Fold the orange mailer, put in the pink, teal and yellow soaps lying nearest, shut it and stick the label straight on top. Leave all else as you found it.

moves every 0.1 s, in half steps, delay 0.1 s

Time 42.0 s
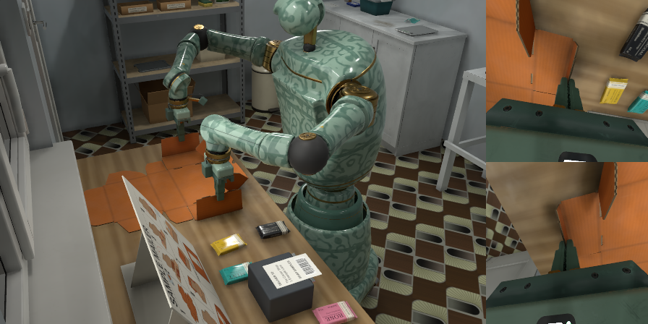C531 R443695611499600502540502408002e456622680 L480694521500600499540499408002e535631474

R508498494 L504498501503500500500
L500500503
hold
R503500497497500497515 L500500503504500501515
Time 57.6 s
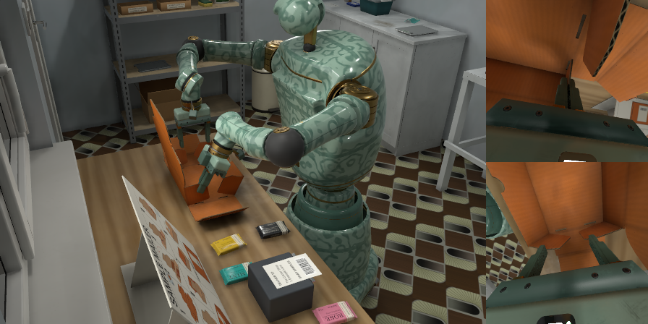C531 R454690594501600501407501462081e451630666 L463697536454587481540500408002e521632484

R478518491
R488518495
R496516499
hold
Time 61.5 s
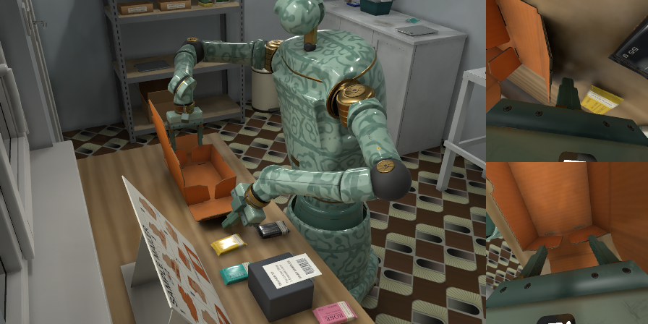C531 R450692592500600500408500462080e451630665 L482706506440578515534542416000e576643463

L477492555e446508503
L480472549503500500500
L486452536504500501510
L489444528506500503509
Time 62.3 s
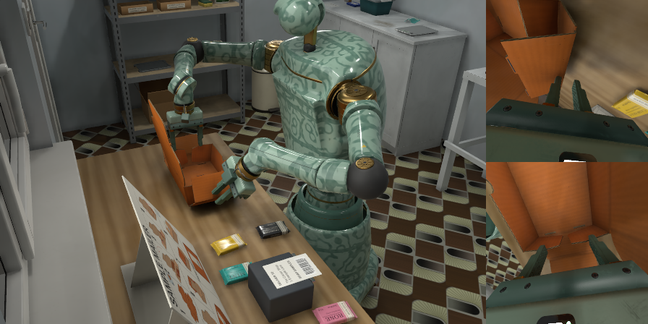C531 R450692592500600500407500462080e451630665 L476692521439577520533548419022e565641463

R503514503500500500491 L480486546501500501507
R503516503 L479496551
R502516504500500500491 L476502554500500500513
R502518504 L477504555493500496500
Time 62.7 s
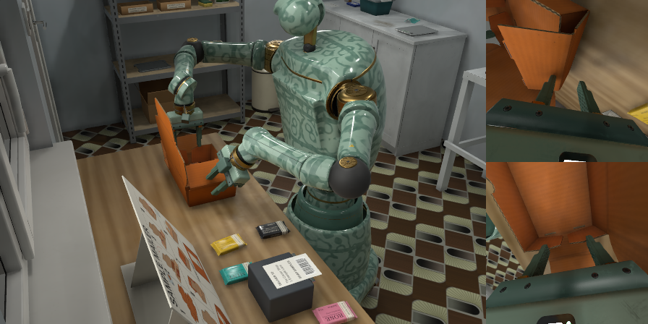C531 R450692592500600500407499462062e451631665 L472689533438575521533550420054e551642467

L477504552486502495504
L482516541481502494500
L490530523483500492495
L496532507484500494500
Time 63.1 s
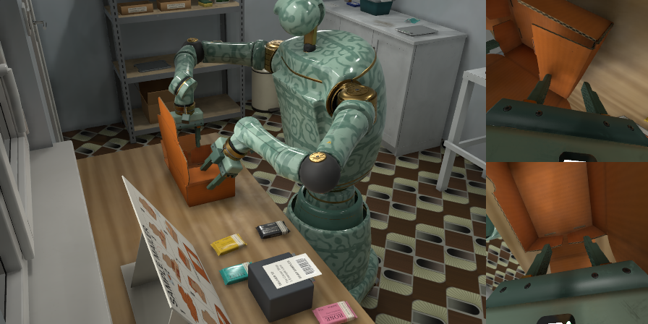C531 R450693592499600499407499462062e451631665 L468691542441579513534540415059e536642473

L500530500484500494494
L500530497484500491500
L500526497483500492482
R500516503 L502526491478500491500
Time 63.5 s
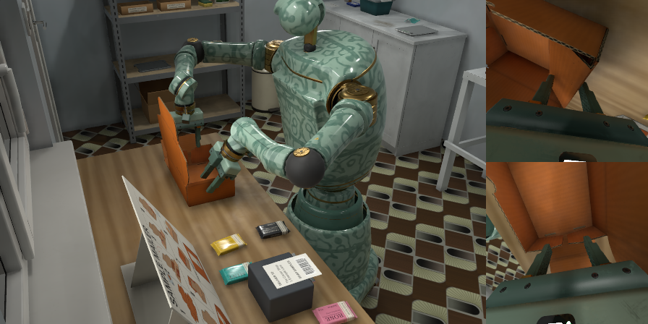C531 R450692592499600499407499462062e451631665 L468697542445584503537527411036e530640477

L502530491475502489490
L504522487475500489489
L504520487480500490490
L505518486484498491479e477478520
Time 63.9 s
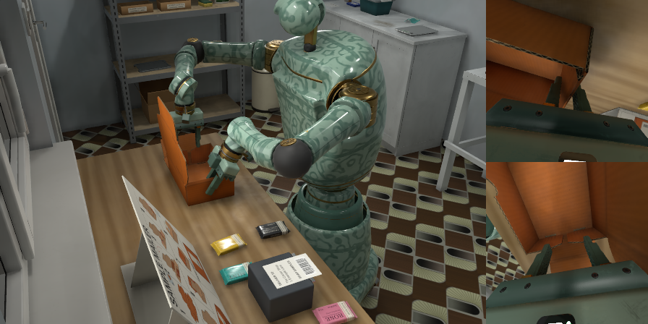C531 R450693592499600499407499462062e451631665 L469701540450586488537509407016e523637482

L504516487487498494500e480478519
Le491490510
L502514491500500497500
hold
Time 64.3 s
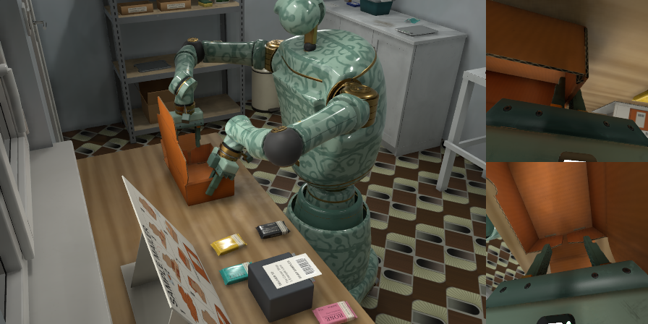C531 R450693593499600499407499462062e451631665 L469702540453586481538500407008e520633485

hold
hold
hold
hold
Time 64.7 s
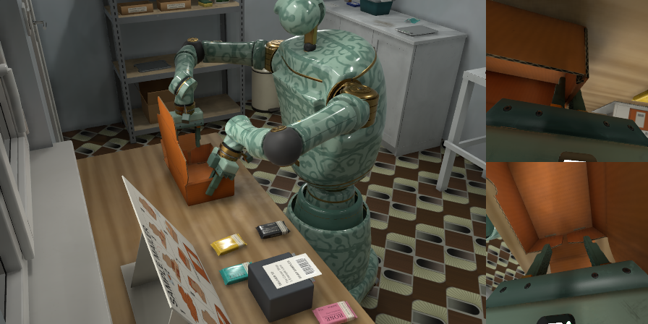C531 R450693593499600499407499462062e451631665 L469702540453586481538500408008e520633485

hold
L502524491500502497508
L502534491e500510500
L502538491501500499508e499508501
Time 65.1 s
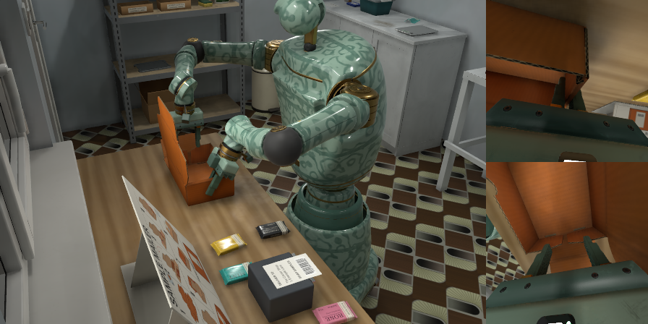C531 R450693593499600499407499462062e451631665 L469702540453586481538500407009e520633485

L503534494e497506503
L501532496
L500532494
hold
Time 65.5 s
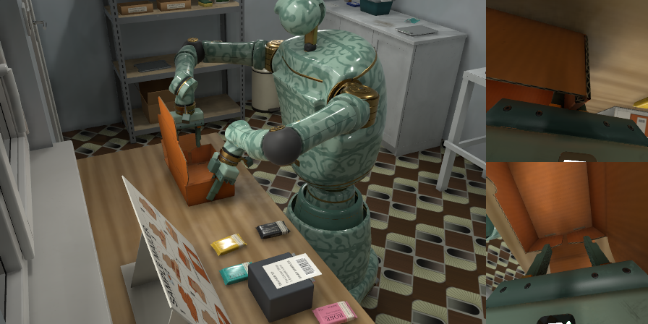C531 R450693592499600499407499462062e451631665 L469706539455587482538500408010e519633486

L498524493497502503500
hold
hold
R499490507499490504500 L496512496497502503490
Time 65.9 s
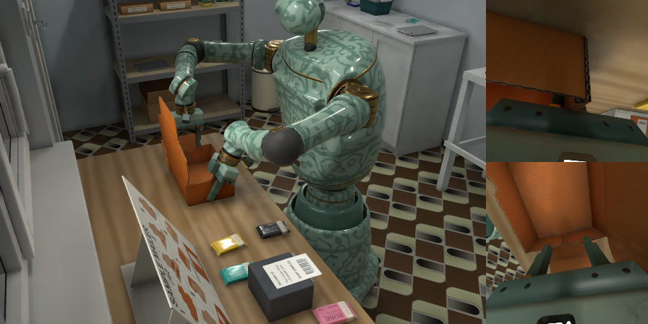C531 R450693592499600499407499462062e451631665 L470706539456588482538500408009e520633486

R495468514498480511491 L496502496
R493464520494470516500 L494498497
R493478526490462518490 L497498497499500504500
R489490536487452521500
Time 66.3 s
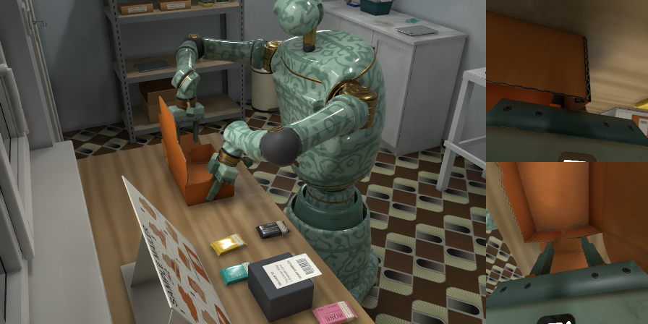C531 R449688595493600496414492450053e452627670 L469706539455588482537500407009e519633486

R485492540486446522488
R482494543484440523500
R480496546486440525489
R479496551489444528500
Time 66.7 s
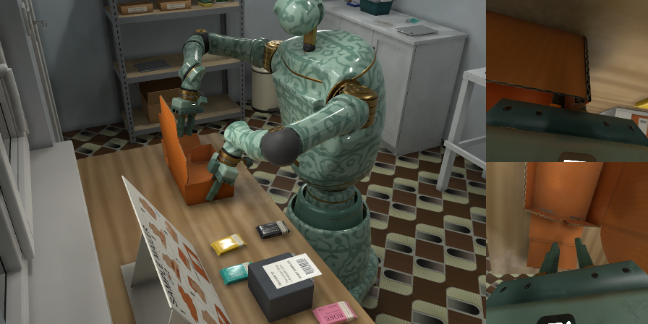C531 R445686605481596478448471419020e461628692 L469706539454587482537500407009e520632486

R477496552490446529490
R469502558491444534500
R462510566492444541491
R458520567494446543500
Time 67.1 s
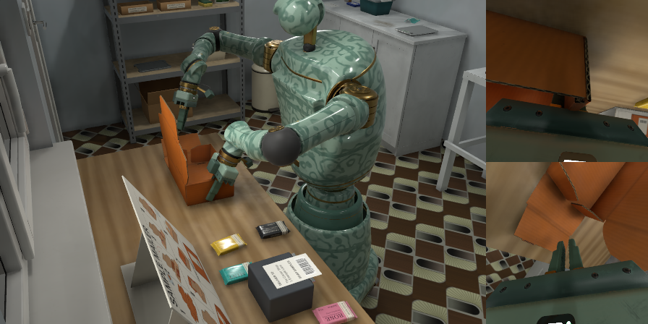C531 R439686616473588461494458409000e476632710 L469706539454587482537500407009e520632486

R461530562494450540500
R473552543496466529500
R487572521499484516500
R499576499500494506500
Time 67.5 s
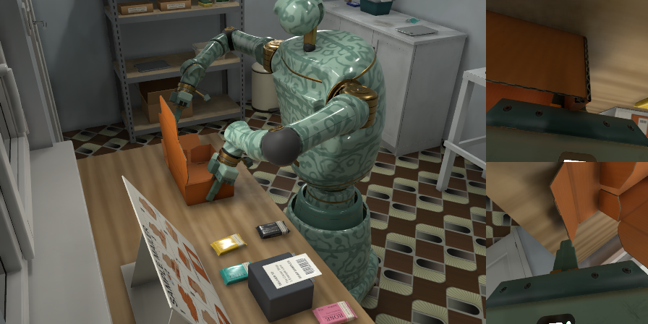C531 R433695627468579448533458416000e485635717 L469706539454587482538500407009e520632486

R505568488
R505542491
hold
hold
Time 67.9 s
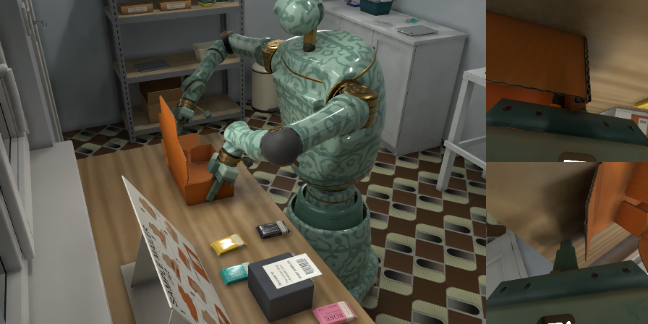C531 R433707626468578447535458416000e482637715 L469706539455587482538500407009e519632486

hold
hold
hold
R506500484
R512502468
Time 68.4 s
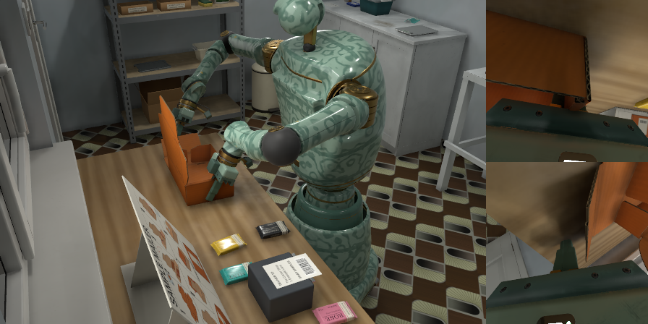C531 R433707625467579447534458416000e481637714 L469706539455587482537500407009e520632486

R520498451
R524490443499502499500e466502472
R522470452 L500500500
R514448467496500499510
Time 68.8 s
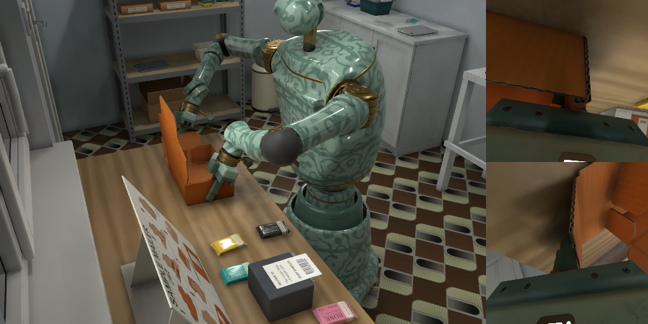C531 R437705615467578447533457416000e475638709 L469706539455587482538500407009e519632486

R514444472494498497509
R515450471493498496512
R515460465490498496500
R516468461490500496513
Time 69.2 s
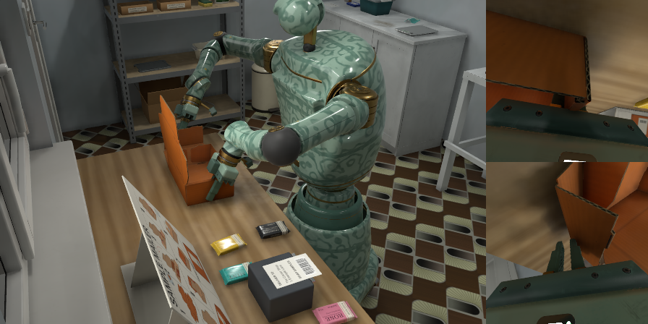C531 R440695610468577445533454417021e475636709 L469706539455587482538500407009e519632486

R519478458
R520486454499500499508
R521494449
R524502446500498500513
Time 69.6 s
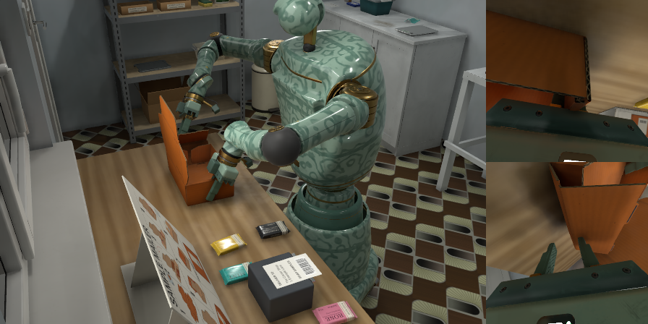C531 R443690601469575441532450419042e470636704 L469706539455587482538500407009e519632486

R524506443507498504500e454498437
R524506446516500506504
R518516459519500506500
R510528477517500505495
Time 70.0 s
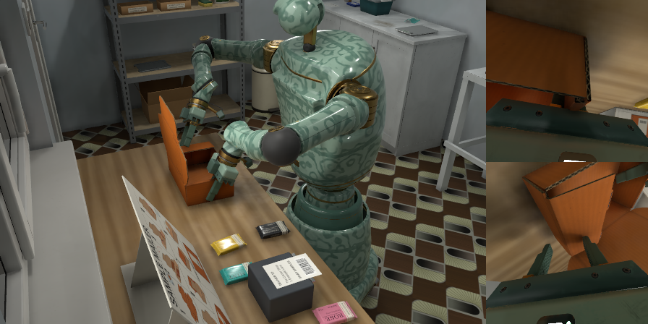C531 R448691588467578447534457416059e458636687 L469706539455587482538500407009e519632486

R504532493516500506500
R501530501516500506495
R502526504517500508500
R500526503519498506482
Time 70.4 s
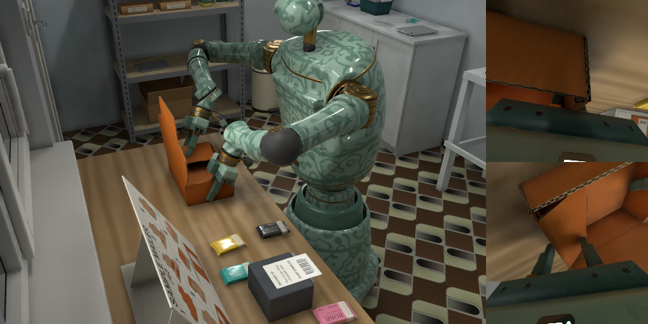C531 R449697587464582455535467412049e456636681 L469706539455588482537500407009e520633486

R498526509523500507500
R499528507526500510490
R498524509525500509490
R498522509522500506490
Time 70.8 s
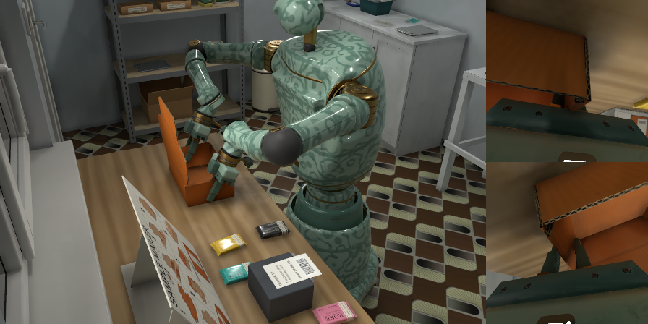C531 R448701588457585469537485408025e453634673 L469706539456588482538500407009e520632486

R498520511517500505477
R498518509513500504500
hold
hold
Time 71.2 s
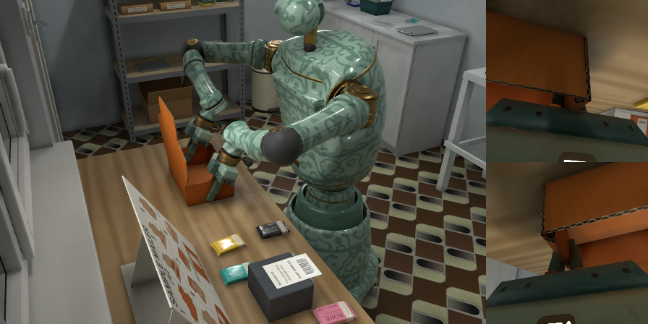C531 R447703590452586481537500407009e451631665 L469706539456588482538500407009e520633486

hold
hold
R500526506500500497508
R499536507
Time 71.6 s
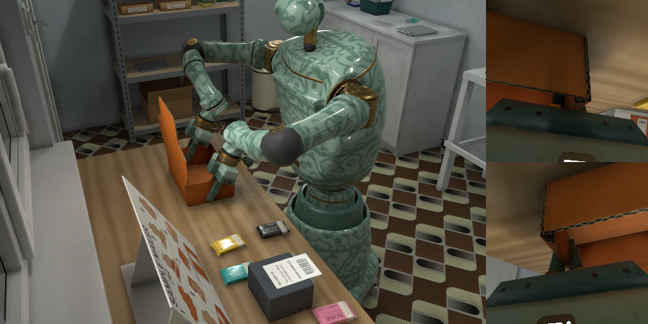C531 R447703590452586482537501407008e451631665 L469706539456588482538500407009e520632486

R498542509500500497508
R497534506
R497532506
R496530504
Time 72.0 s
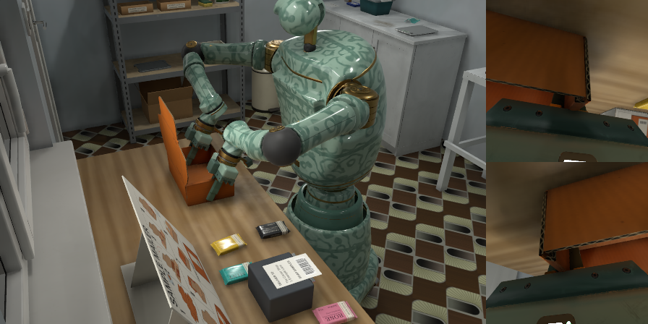C531 R448707591454587483537501407009e451633665 L469706539456588482538500407009e519633486

R496528504497500503500
hold
hold
R493510502496502504520 L494496497497502506521
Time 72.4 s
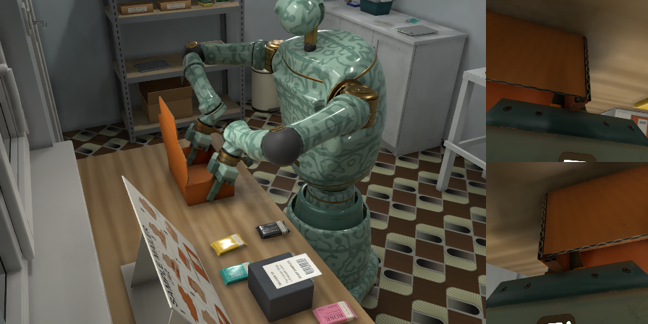C531 R448707591455588483537501407010e451634665 L469706539456588482538500407009e519633486

R496486499496502504523 L490488496497504506523
R503442500499502501500 L494480497497502503500
R513404504500500494504 L501472501500500500500
R520400510502502486500 L509462505501500499500
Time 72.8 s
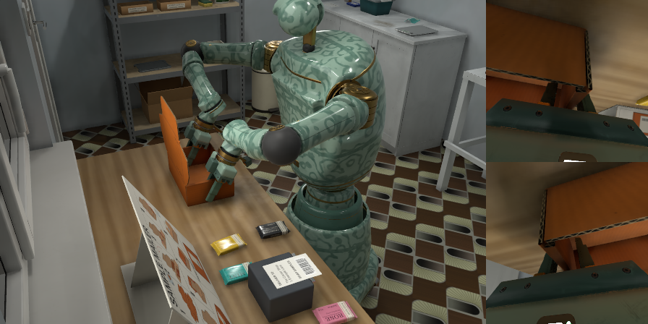C531 R448702591456588484536501407033e451630666 L468704539455587482536500407032e520631485

R518416522502506480510 L510454507501500496500
R505442542499522475500 L509452505502500491500
R491460564496540472503 L510450504502500491503
R483472573494550473500 L510454504502500491500
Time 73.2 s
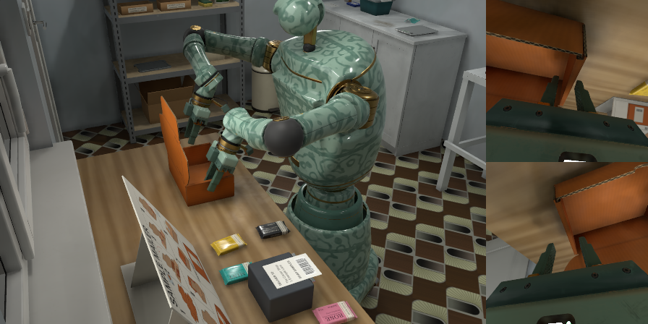C531 R450684598469594488524496403050e455621677 L470693540458589484536500407034e522623484

R478478572493552475500 L510458501505500491508
R475484566493554478500 L511462494504500490500
R474488562495556482500 L515466484504502490517
R471490562495556485500 L520472475505502488500
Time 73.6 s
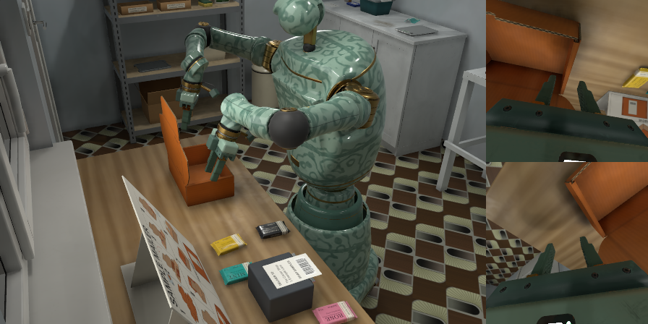C531 R446680612481598492488490401050e460622688 L472685539464592486536500407043e524619483

R470492557495554488500 L523476472505500486500
R482496535498536493500 L516484482504500490500
hold
hold
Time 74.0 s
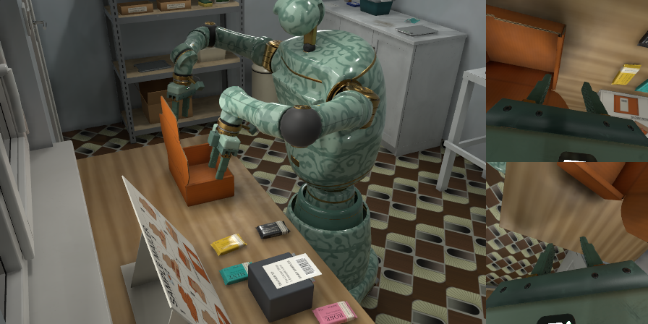C531 R441679623487599495453489413050e464624696 L476680535471595489535500406060e530616479

hold
hold
hold
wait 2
L503500500
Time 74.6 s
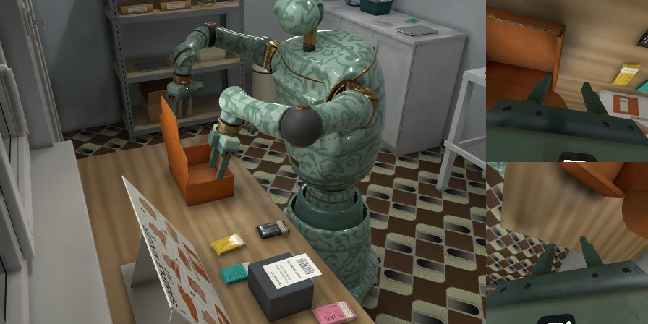C531 R441679622487599495452490413050e464624696 L476680534471595489535500406060e530616479

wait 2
L500500500
R499500501
R499500504 B500501500
R499500507 B500503500
R498498509 B500505500
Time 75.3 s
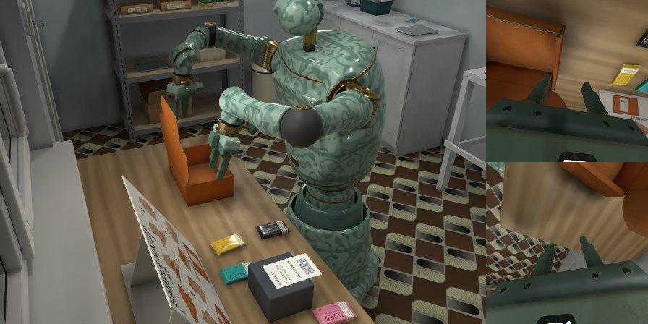C531 R440679623487599495452490413050e464624696 L476680534471595489535500406060e530616479

R496498510 B500506500
R496498513 B500507500
R495500517 B500509500
R493500520 B500510500
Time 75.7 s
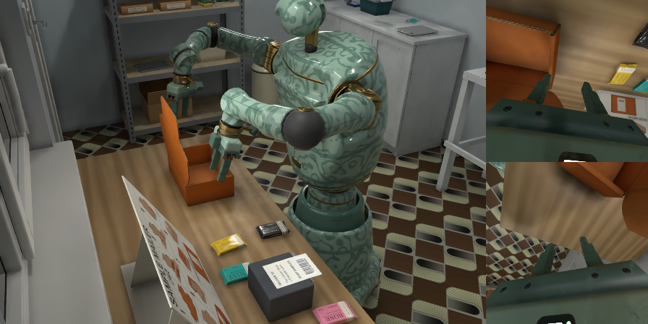C531 R441679623487599495453490413050e467624696 L477680531471595489535500406060e531616476

R493498520 B500511500
R491498525 B501513500
R490500526 B501514500
R489500525 B500514500
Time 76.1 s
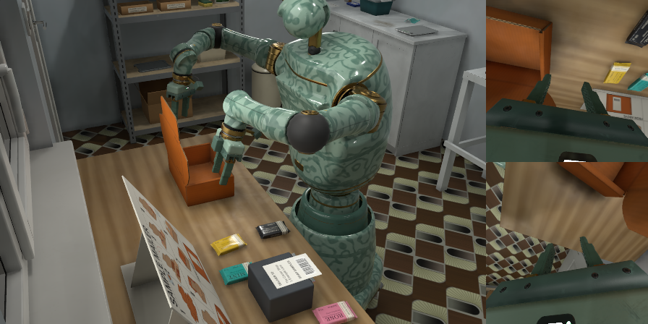C531 R440679623487599495453490413050e472625694 L479680526471595489535500406060e533616470

R489498528499500501500 B500515500
R492498530 B500516500
R490500529 B500516501
R489500530 B500517501
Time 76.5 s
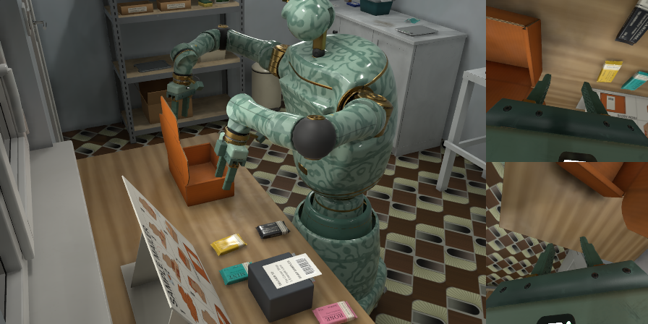C531 R441679622487599494453489413050e478626692 L482680519471595489535500406060e536616464

R488498532 B500517500
R488498532 B501516500
R489498530501500501500 B501516500
R487500529 B500516500
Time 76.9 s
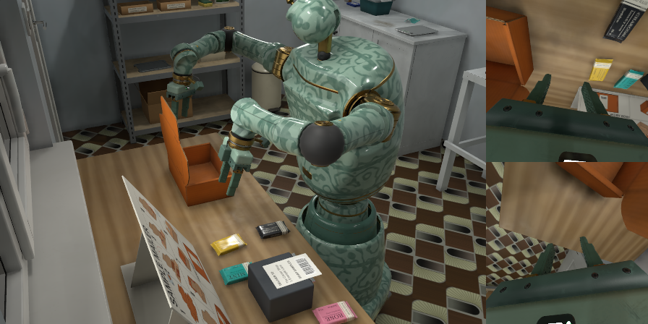C531 R440679622487599495453489412050e484627688 L485680513471595489535500406060e539616457

R489498528 B500516500
R490498529 B500516500
R490500526 B500515500
R490500526 B500513501
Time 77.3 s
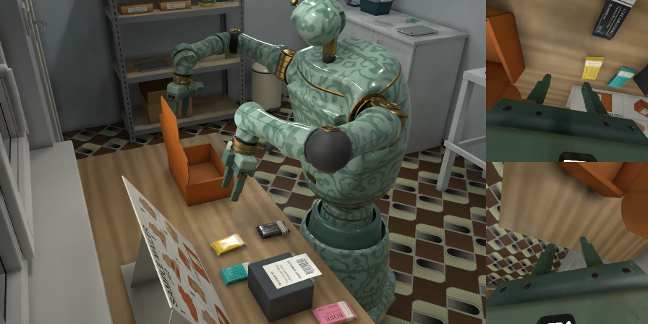C531 R441679622487599495453489412050e490628684 L488680506471595489535500406060e541616451

R491498525 B500512501
R493498520 B500511500
R494498519 B500511500
R495500517 B500509500
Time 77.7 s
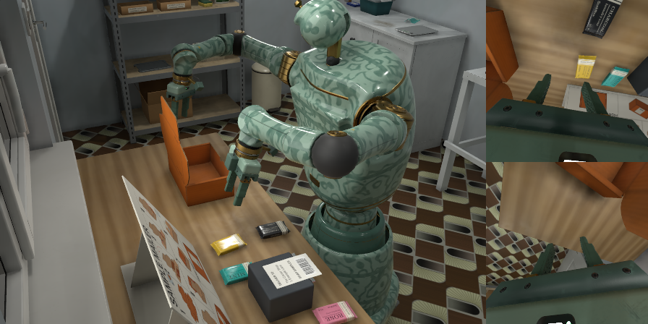C531 R441679622487599495453489412050e493628681 L490680502471595489536500407060e544616446

R495500514 B501507500
R495500512 B501506500
R496500507 B500505500
R500498506 B500503500
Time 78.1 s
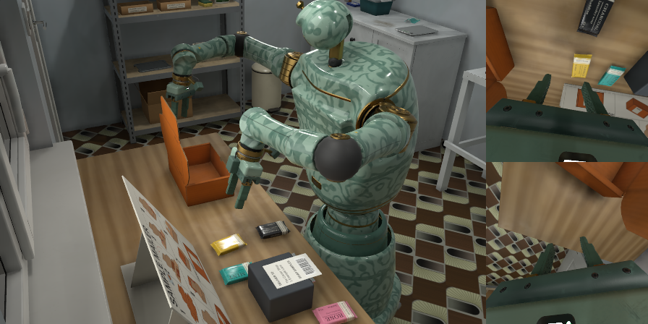C531 R440679622487599495453489412050e495629680 L490681499472595489535500407060e544616444

hold
hold
hold
hold
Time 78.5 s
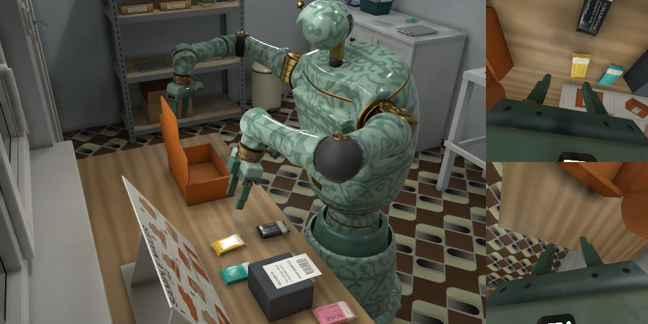C531 R440679622487599495453489412050e496629679 L491680499472595489535500407060e544616444

L540498458
L578496417
L594496402
L590498406
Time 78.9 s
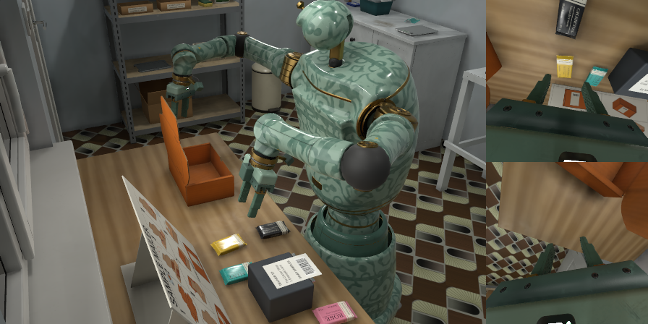C531 R441679622487599495453489412050e496629679 L501680487471595489535500406060e556617437

L585498412
L582498415499502499500
L579498418
L577498421
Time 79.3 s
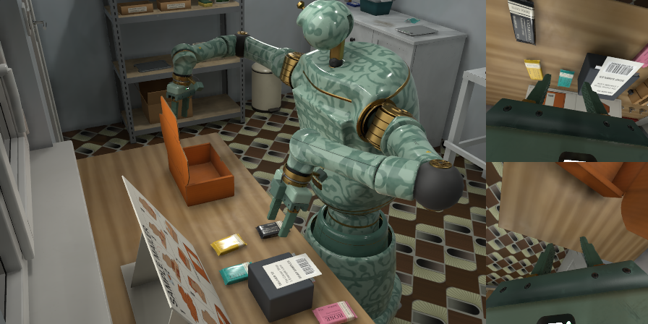C531 R441679622487599495453489412050e496629679 L521679465470595490534500406060e595624428

L574500424500500500500
L566500430500502500500
L548500449
L528500472
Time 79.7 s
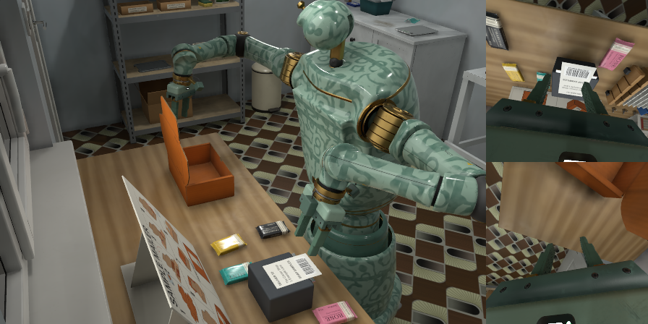C531 R441679622487599495453489412050e496629679 L534679451470595491533501406060e619634433

L517500481
L517500481499500499500
L519500482
Re499500501 L519500482e525496511
